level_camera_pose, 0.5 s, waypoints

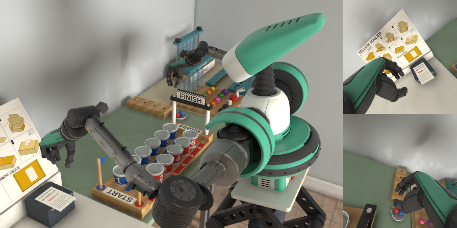R 25 784 1696, -18 97 -18, -74 -1 67, 16, tips 15 31 125, 24 62 126, 6 62 126, -10 40 66, -22 40 59. L -305 687 943, -5 100 2, 87 5 -48, 28, tips 15 -25 124, 24 -68 125, 6 -69 125, -10 -40 66, -21 -39 59. Base. Camera 998, 1 49 87, 100 -2 0
R506696674482597482426499567016t500500500i500500500m500500500r500500500l500500500 L424672486495600502587505452028t500500500i500500500m500500500r500500500l500500500 B500500500

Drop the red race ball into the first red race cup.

R509713680476596486425491566028t500494500i500506500m500506500 Lr500500499l500499499
